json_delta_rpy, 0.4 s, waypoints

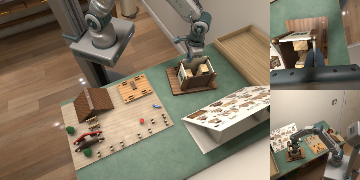R 584 -18 153, 0 0 -100, -52 86 -1, 6. Base. Camera 583 -628 841, -24 43 -87, 92 39 -6

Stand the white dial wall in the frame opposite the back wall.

{"arm": {"position": {"x": -0.3, "y": 0.8, "z": -21.2}, "rotation": {"roll": 0.0, "pitch": -0.2, "yaw": 0.0}, "grip": 0.00}}
